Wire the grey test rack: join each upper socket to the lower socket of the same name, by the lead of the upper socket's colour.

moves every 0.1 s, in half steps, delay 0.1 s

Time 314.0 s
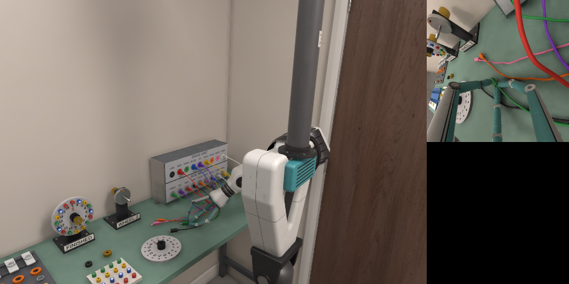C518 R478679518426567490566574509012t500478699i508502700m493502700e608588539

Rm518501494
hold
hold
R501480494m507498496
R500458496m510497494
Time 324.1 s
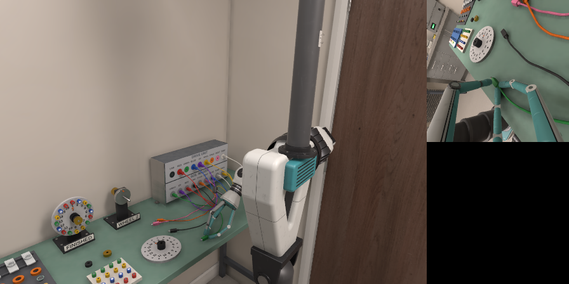C518 R498679496446567449548574546013t500478699i508504700m492503701e616588536

Ri485495494m516497494
hold
hold
R499498497
hold
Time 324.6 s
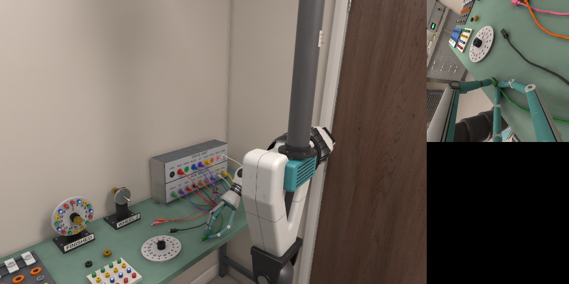C518 R498679495446567449548574546012t500478699i507503700m493502700e615588536

hold
R499480497i491498496m508499495
R499460497i488498494m511499494
R500432500500504500500i484497493m513499494
R501410503500508500500i480497491m518499492
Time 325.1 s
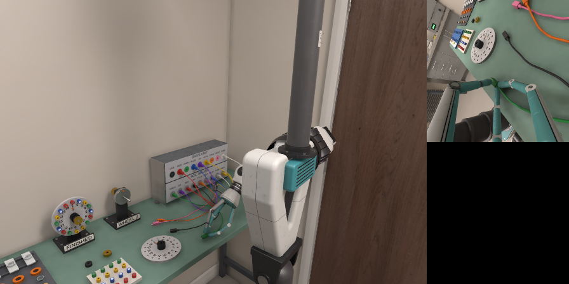C518 R498674496446567449549574546012t500478699i507502698m492502698e617586536

R503392508500520500500i477496491m523498492
R504384515500534500500i476497491m525499491
R505382522500548500500
R505382533499556502500
R505388546499562502500
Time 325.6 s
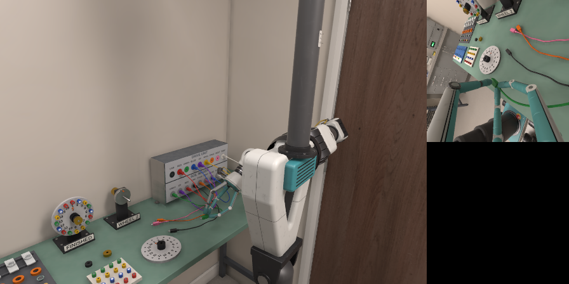C518 R498655500437567461557574536012t500478699i506503698m493503698e626577532

R504398559497564501500
R502410573497566501500
R501424584499566502500
R499440594499566502500e528482473
R498456600499566502500e518492484
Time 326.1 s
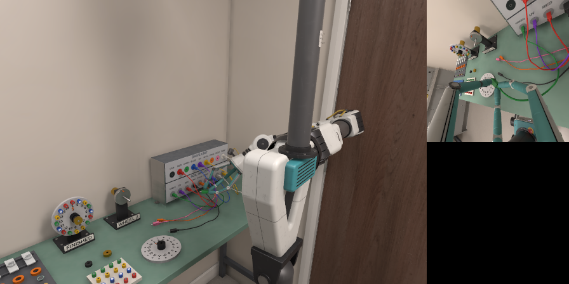C518 R498637516426567492566575508012t500478699i506503698m493503698e637566523

R492468609500566500500
R487478611500566500500
R477488613500568500500
R470496614502568501500
R458504611501568503500
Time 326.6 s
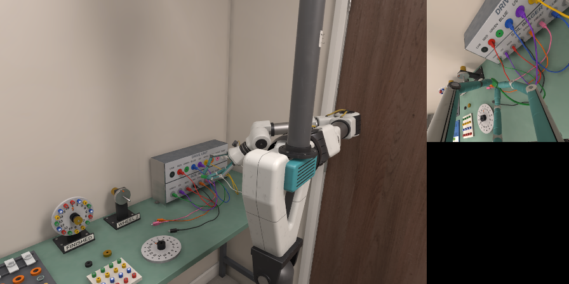C518 R496632543431567527562575475012t500478699i506503698m493503698e633568527

R449512606501564503500
R440520602501554503500
R433530597502542501500
R437536584502528501500
R444536569
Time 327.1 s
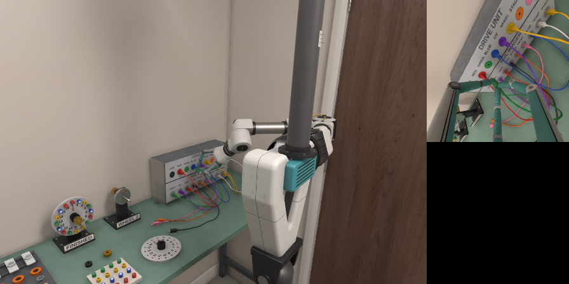C518 R485637565443566549549575456012t500478699i506503698m493503698e614577538

R455530550
R467522533
R479512517
hold
hold
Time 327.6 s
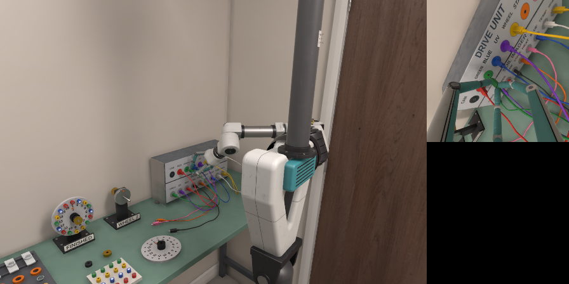C518 R479642573445566551548575455012t500478699i506503698m493503698e607580541

hold
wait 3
R498498499502502501500
R495498502504506502500
R493498506
R490498507
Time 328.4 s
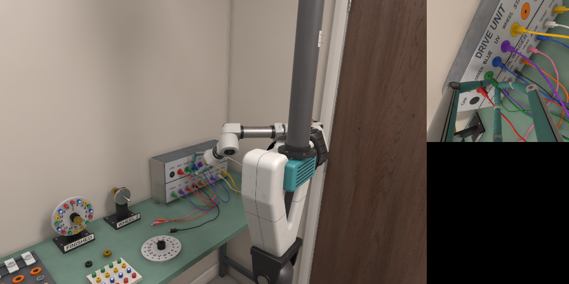C518 R478642573445565553547576455012t500478699i506503698m493503698e606581541

R490498507
R490498507
R490496508
R486496511
R483494512
